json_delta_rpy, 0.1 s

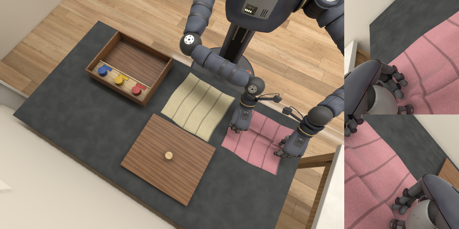R 597 102 16, 1 -1 -100, 99 14 1, 12, tips 15 22 125, 24 49 125, 6 50 125, -10 40 66, -22 39 60. L 631 298 15, 1 2 -100, -99 12 -1, 24, tips 14 -22 125, 23 -71 125, 6 -52 125, -10 -40 66, -21 -39 60. Base. Camera 922 -104 870, -30 -11 -95, -35 94 1

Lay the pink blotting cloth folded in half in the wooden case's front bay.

{"right": {"grip": 0.00, "thumb": {"thumb_x": 0.5, "thumb_y": 7.4, "thumb_z": -1.2}, "index": {"index_x": -1.1, "index_y": -0.9, "index_z": -0.1}, "middle": {"middle_x": 0.0, "middle_y": -0.3, "middle_z": -1.5}, "ring": {"ring_x": 0.0, "ring_y": 0.0, "ring_z": -1.5}, "little": {"little_x": 0.2, "little_y": 0.3, "little_z": -1.6}}, "left": {"grip": 0.07, "thumb": {"thumb_x": 0.4, "thumb_y": -1.1, "thumb_z": -0.1}, "middle": {"middle_x": 0.0, "middle_y": 1.7, "middle_z": -0.1}}}
